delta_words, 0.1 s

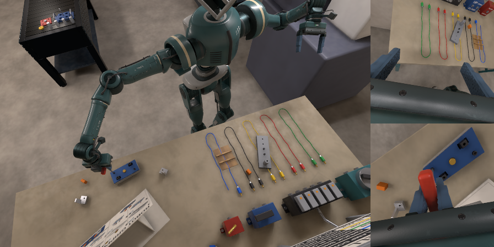R -438 901 288, 1 100 0, 100 -1 4, 16. L 551 704 786, -6 68 -73, -97 -23 -13, 110. Base. Camera 1025, -6 87 50, 100 7 0

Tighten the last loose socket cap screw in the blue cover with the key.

R near 1 cw 1 close 16 L right 0 B500500500
